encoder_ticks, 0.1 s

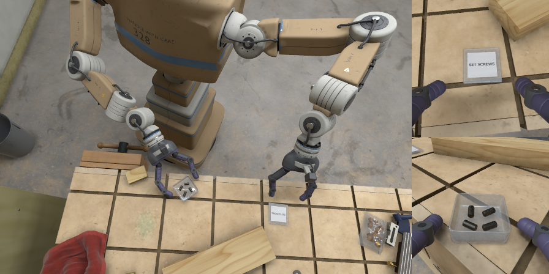R joints 65 -15 -72 66 -18 -28 150, 475 268 16, 47 81 -36, 87 -50 0, 80, tips 0 -48 146, 0 48 146. L joints 35 114 -27 123 -54 -6 -137, 381 564 70, 62 19 -77, 30 -96 0, 74, tips 0 45 146, 0 -45 147. Torso joints 401. Camera 567 340 733, -35 -9 -93, -41 91 6
2782,1876,1231,2799,1838,1727,3751,80,0,-48,146,0,48,146,2441,3348,1739,3444,1438,1977,489,74,0,45,146,0,-45,147,401

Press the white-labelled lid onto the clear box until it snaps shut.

2782,1876,1231,2799,1838,1727,3751,79,0,-46,146,0,47,146,2432,3340,1745,3438,1437,1971,486,74,0,46,146,0,-45,147,401
